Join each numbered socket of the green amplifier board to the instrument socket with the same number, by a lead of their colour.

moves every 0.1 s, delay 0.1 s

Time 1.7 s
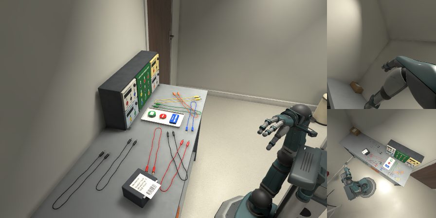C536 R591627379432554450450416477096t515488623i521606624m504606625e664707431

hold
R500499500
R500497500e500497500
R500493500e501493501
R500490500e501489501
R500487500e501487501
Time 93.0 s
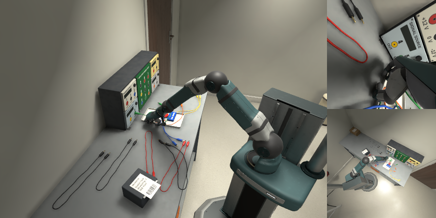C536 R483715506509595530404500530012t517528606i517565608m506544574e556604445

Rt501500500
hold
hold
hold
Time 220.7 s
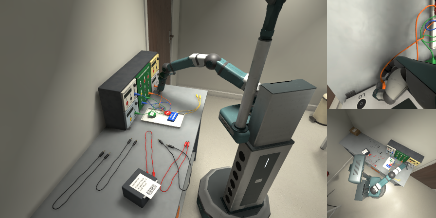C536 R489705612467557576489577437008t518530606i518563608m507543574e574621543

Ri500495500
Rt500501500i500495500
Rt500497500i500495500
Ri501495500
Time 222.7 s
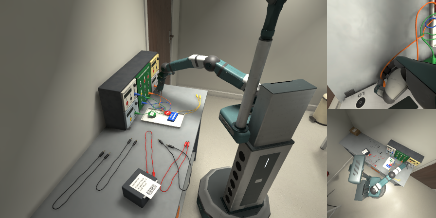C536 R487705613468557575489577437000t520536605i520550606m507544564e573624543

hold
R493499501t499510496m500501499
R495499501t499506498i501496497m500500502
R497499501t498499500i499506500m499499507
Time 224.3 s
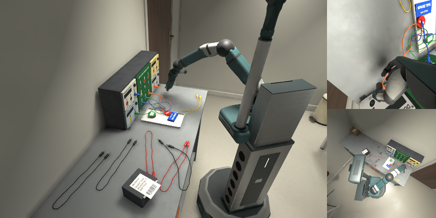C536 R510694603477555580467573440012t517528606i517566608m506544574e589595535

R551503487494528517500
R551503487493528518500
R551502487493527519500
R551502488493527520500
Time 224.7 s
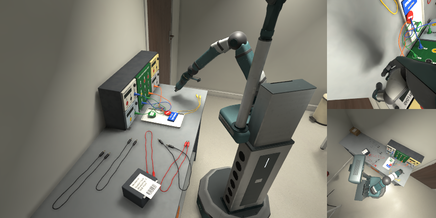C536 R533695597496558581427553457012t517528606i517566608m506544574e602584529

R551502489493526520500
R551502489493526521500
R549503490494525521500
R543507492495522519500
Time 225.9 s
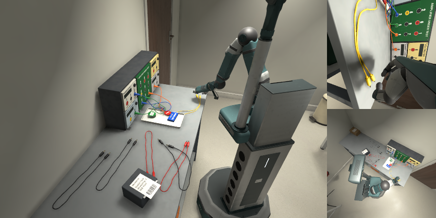C536 R570704588509574567401500514012t517528606i517566608m506544574e613579529

hold
R496505505
R493511509499500500500
R491515511
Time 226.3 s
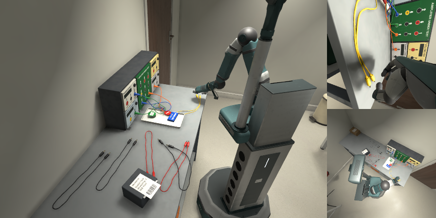C536 R570705589509573567401500514012t517528606i517566608m506544574e612580530

R491515510499500500500
R494514507
R498513503
R500512501
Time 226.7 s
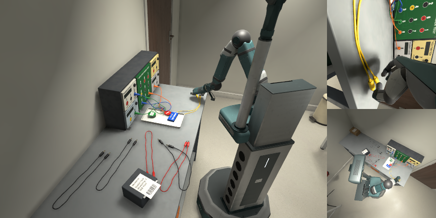C536 R566711593510574566401500514012t517528606i517566608m506544574e607585537

R500512499t501500501
R499511500t503503502i500495500
hold
Ri501495500
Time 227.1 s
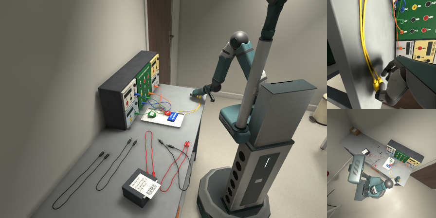C536 R566713593510574566401500514008t512531602i517565608m506544574e605587539

R500507500t505500504i501495500
Ri501495500
Rt505500504i500495500
Rt505496503i500499499
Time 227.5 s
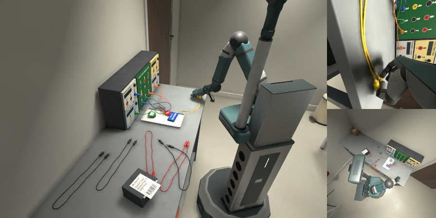C536 R566714593510574566401501514001t512535603i519559608m506544574e605587539

Rt506500502i501496497m500500499
Rt506503500i502492495m500500497
Rt506506500i502490495
Rm500500497
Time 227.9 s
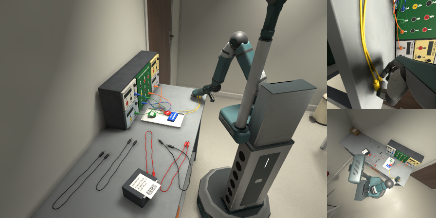C536 R566714593510574566401501514001t512536603i519559608m506544573e605587539

Ri501490494m500500497
Rt506505499m500500497
R500507500m500500497
hold
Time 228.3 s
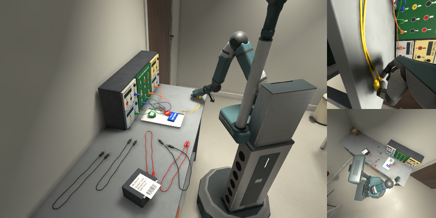C536 R566714593510574566401500514000t512536603i518559608m506544569e605587539

Rm500500497
hold
R499501501
Rm500501497
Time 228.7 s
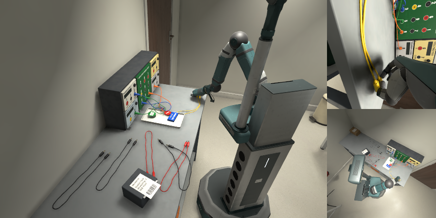C536 R566714593510574566401500514000t512536604i518558608m506544566e605587539

hold
hold
R500500500
hold
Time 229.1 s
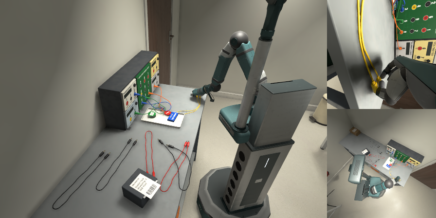C536 R566713593510574566401500514001t514535605i519557607m506545563e605587538

Rt503506497i501494497
Rt502508497i501492498
Rt502505499i500497501
Rt502499502m500500502
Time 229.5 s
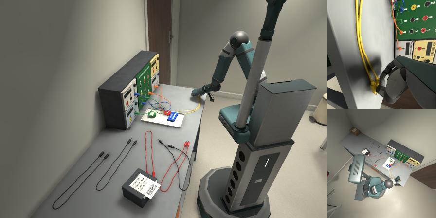C536 R565713593509574566401500514000t516540602i520552605m506545563e606586538

R501502500m500499503
R500500500t502499502i500498500m500499504
Rt502500502
Rt502501501i501497499
Rt502502500i501496498
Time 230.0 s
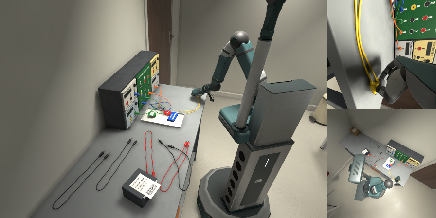C536 R565712593509574566401500514000t517540603i519552606m506544567e606586538

R501502500t502503500
R502506500t501500501i500499500m500500501
R504511500t501494502i499507501m500500504
R504512500t501490503i498512501m500500506
Rt502496505i499502501m500500506
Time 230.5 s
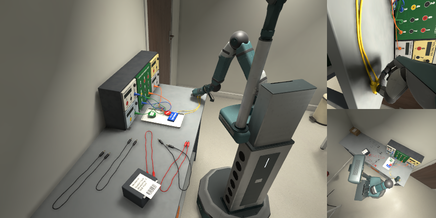C536 R566713593509574567401500514000t515541602i520553607m506544568e605587538

R502508500t503497507i499501501
Rt504497507i500501501
Rt504496506
Rt504497506i500502500
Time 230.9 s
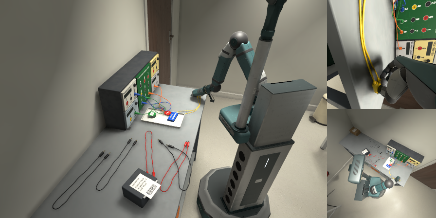C536 R566714593510574566401500514000t513542600i518558608m506543574e605587539

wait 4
Rt505497506
Rt505495505i500497499
Rt505499503i501493496m500500497
Rt506502502i502490495
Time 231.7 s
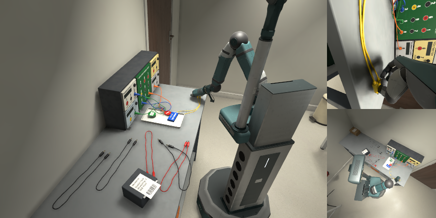C536 R566714593509574566401500514000t513542601i518560608m506544574e605587539

Rt506503502m500500497
Rm500500497
Rt505503502m500500497
Ri500495498m500500497
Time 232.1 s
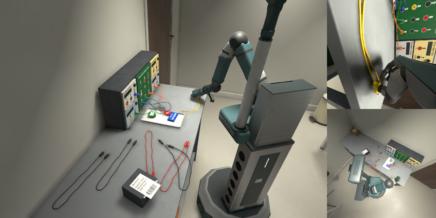C536 R566714593509574566401500514000t513543600i520554605m506544570e605587539

Rm500500497
Rm500500497
Rm500500497
Rm500500497
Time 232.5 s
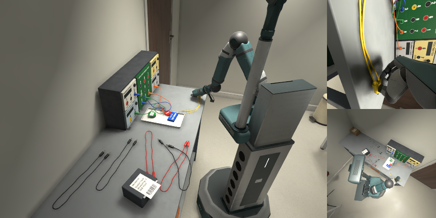C536 R566714593509574566401500514000t513544600i519554605m507544566e605587539

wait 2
R502505501t505502502m500501499
R502502501t505496504i500501500m500500502
R502499501t503488506i499508502m500499507
R502496500t503485506i498511502m500499506
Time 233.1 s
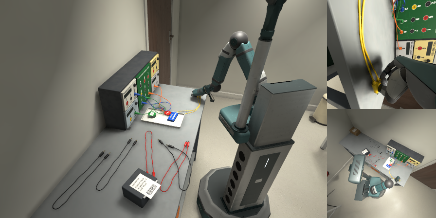C536 R566713593510574566401500514000t514544601i519554606m507544564e605587538

R502490498t503484506m500500508
R501484497t503487504i499505501
R501481497t501496501
R500483498t500501499i500501500
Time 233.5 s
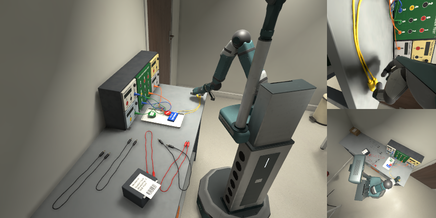C536 R566709592510574566401500514012t518527607i517565608m507543573e608584535

R500490499t499503499
hold
hold
hold
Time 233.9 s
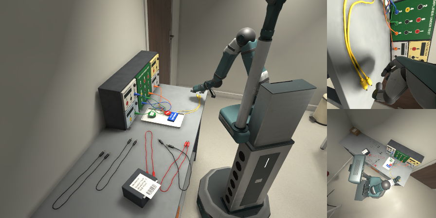C536 R566704592509574566401500514012t517528607i517566608m507544574e611581531

R506507495
R511515491
R511519491
R509520493500501500500
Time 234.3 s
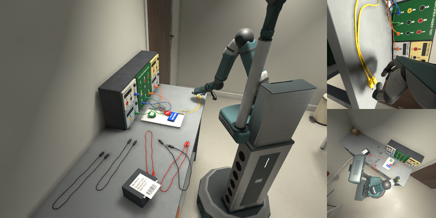C536 R569708589510574566401500514011t517528607i517566608m507544574e610582533

R506518499
R502514505500501500500
R500507505
hold
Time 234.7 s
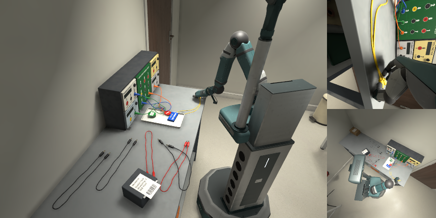C536 R571715589510574566401500516011t517528606i518565607m507544574e606587539

R501502501t501504501i501496501
R501503501
R501503500t501503500
Rt501502500i500495501
